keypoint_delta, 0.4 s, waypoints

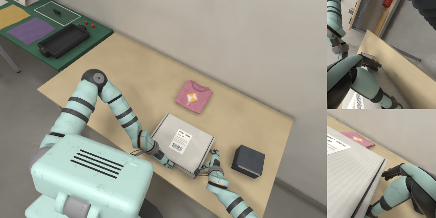R 260 905 307, -18 92 35, 55 -20 81, 81, tips 12 -11 103, 18 88 105, 3 89 105. L 45 900 296, 15 97 21, -81 0 59, 81, tips 13 10 103, 18 -89 104, 3 -90 105. Base. Camera 1745, 4 84 55, 100 -5 0

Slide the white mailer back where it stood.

R493499509500501502504501499t500500500i500502500m500500500 L494500514503500503499501498t500500500i500500500m500501500 B500500500
